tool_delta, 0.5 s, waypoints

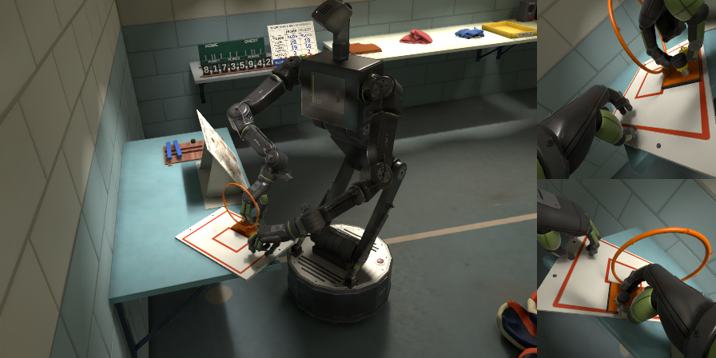R -100 955 1346, -2 100 -10, -86 -7 -51, 26, tips 14 27 124, 24 68 125, 6 68 124, -9 40 65, -21 39 59. L -83 985 1199, -41 91 3, 91 41 -9, 30, tips 15 -25 124, 24 -69 125, 6 -70 125, -10 -40 66, -22 -39 59. Base. Camera 1724, -3 51 86, 100 6 0

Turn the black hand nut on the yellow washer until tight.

R500501500501500407492t501504501i500496500m500495501r500500500l500500500 L502506507499500500513t500512501i500500500m500500500r500500500l500500500 B500500500
